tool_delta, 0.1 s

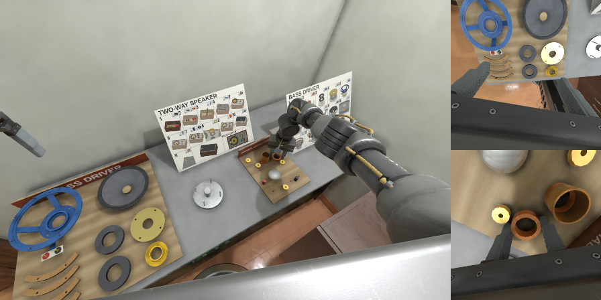R 251 736 536, 0 100 0, -97 0 26, 45. L -470 324 241, 0 100 0, 99 0 15, 110. Base. Camera 764, 0 79 61, 100 0 0

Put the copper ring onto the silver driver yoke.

R500500500500500500490 L500500500 B500500500
